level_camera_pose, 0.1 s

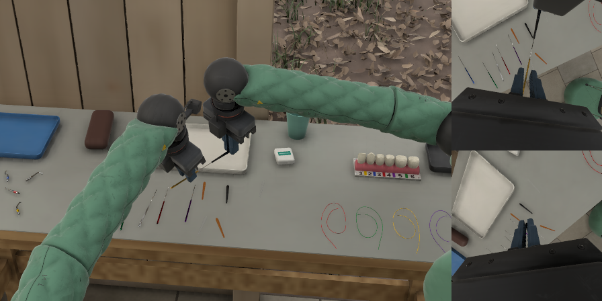R 16 900 1235, 6 96 26, 71 14 -69, 6. L -77 898 1138, 18 91 37, 71 14 -69, 13. Camera 1069, 0 59 80, 100 0 0
R504725559506596526571514431006 L481724535518591537571514431013

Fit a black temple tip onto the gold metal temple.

R504725559506596526571514431000 L479725532522588541571514431013
